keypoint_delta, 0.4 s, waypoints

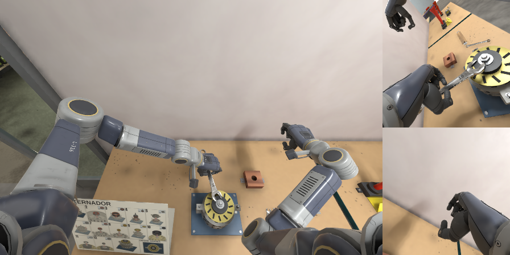R 391 532 383, 0 91 40, 1 -40 91, 17, tips 17 24 107, 17 69 108, 6 43 74, -10 40 66, -21 39 60. L 81 662 281, 1 100 2, -99 2 -16, 6, tips 18 -32 106, 18 -61 109, 6 -45 64, -10 -43 57, -22 -42 51. Base. Head 0 50. Camera 838, 0 77 64, 100 0 0

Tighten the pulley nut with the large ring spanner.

R500500500500502495500499504t500500500i500500500m500500500r500500499l500500500 L491490516506500501494500499t499495497i501507496m500500500r500500500l500500500 B500500500
